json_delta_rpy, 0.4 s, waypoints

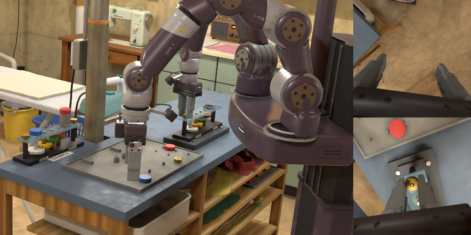R 210 -488 118, -1 1 -100, 69 -72 -1, 24. L 444 193 180, 0 0 -100, 0 100 0, 94. Base. Camera 551 1513 712, -15 -95 -29, -99 13 8

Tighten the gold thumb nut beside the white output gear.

{"right": {"position": {"x": 0.2, "y": 0.1, "z": -0.1}, "rotation": {"roll": 0.1, "pitch": 0.1, "yaw": 0.7}, "grip": 0.37}, "base": {"forward": -0.1, "left": 0.2, "turn_left": 0.0}}
